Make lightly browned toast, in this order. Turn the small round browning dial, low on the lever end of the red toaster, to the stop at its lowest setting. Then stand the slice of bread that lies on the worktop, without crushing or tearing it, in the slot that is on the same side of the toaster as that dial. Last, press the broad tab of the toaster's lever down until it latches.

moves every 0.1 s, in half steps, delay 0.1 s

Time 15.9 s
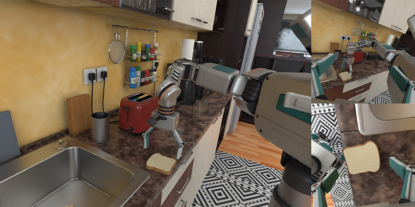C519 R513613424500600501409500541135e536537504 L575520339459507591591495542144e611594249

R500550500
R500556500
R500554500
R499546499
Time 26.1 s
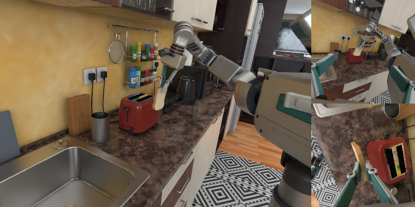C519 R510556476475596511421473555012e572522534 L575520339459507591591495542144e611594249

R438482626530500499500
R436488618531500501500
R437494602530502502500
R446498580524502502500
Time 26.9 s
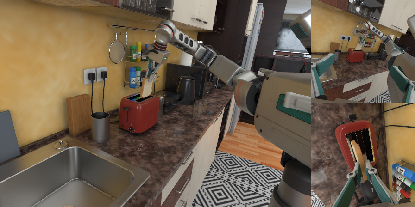C519 R493553508476592532420463547012e573520534 L575520339459507591591495542144e611594249

hold
hold
hold
hold
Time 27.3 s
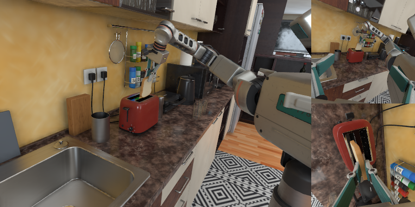C519 R492553509476591534420461546012e573520534 L575520339459507591591495542144e611594249

hold
hold
hold
R497514500501502501500
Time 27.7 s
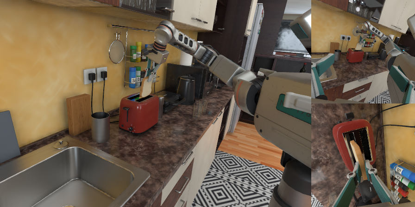C519 R492552509475591534420461546012e573520533 L575520339459507591591495542144e611594249

R494530500
R494546500
R497554500
R499560501
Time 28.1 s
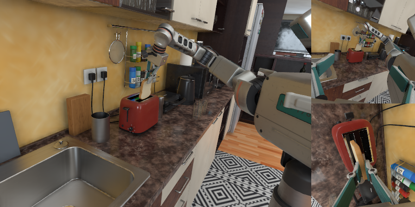C519 R491556509475591535421461546012e573522534 L575520339459507591591495542144e611594249

R499562501
R499560501
R499554501
R499546501
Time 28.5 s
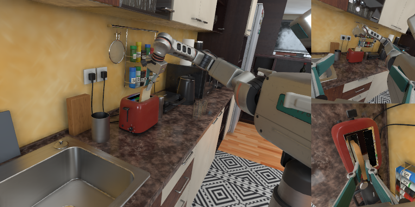C519 R491566509475590535421461546012e573528536 L575520339459507591591495542144e611594249

R499538501
R500526500
hold
R500504500
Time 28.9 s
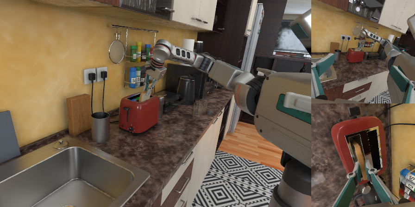C519 R491573509475590535421461546012e573531536 L575520339459507591591495542144e611594249

hold
hold
R500500500500500500512
hold
hold
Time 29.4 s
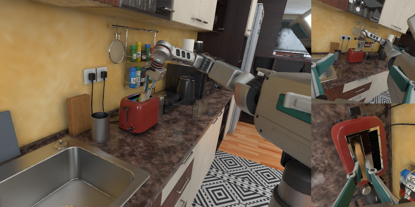C519 R491574509475590535421460546015e573531537 L575520339459507591591495542144e611594249

hold
hold
hold
R501492499500500500506
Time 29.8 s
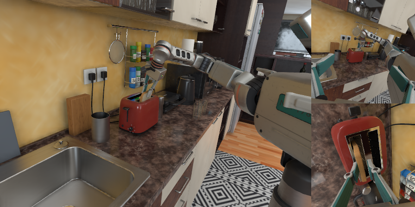C519 R491574509475590535421460546024e573531537 L575520339459507591591495542144e611594249

R503476494
R506456489
R505438482
R492440466498500507492
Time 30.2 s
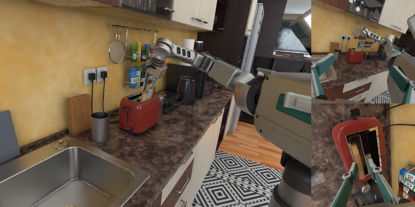C519 R492569508475590535421460546030e573530536 L575520339459507591591495542144e611594249

R468460444498502518500
R442488425500506528480
R421510418498508535500
R411528419499510537490
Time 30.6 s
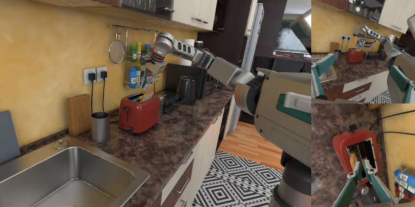C519 R484563497465587535428451548010e567524531 L575520339459507591591495542144e611594249

R409546426501512535500
R418558438502512528500
R429566449502512523500
R443560461503510517500
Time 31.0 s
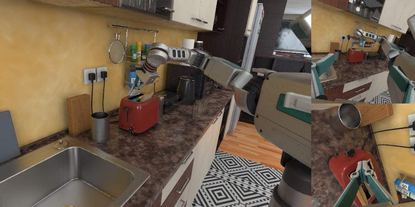C519 R472570487454580539439440552000e559523526 L575520339459507591591495542144e611594249

R459550472
R475536483501504507500
hold
hold
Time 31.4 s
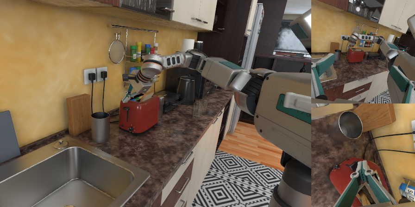C519 R465578483451577542445436553000e552525520 L575520339459507591591495542144e611594249

hold
hold
R500514503
R501530504
R503548506
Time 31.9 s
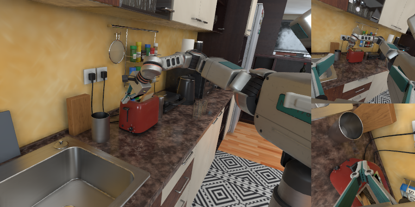C519 R465579483451576542446435554000e551525519 L575520339459507591591495542144e611594249

R503560506
R501568504499498501500
R501572501
R501574501
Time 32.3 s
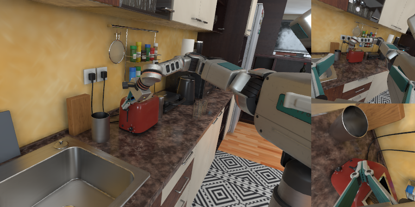C519 R465588483451576542446435553000e551529520 L575520339459507591591495542144e611594249

R501572501500500500500
R501562501
R500548500
R500530500
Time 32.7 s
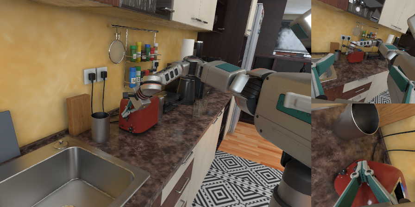C519 R465599484450576542446435553000e550534521 L575520339459507591591495542144e611594249

R500514500
hold
hold
hold
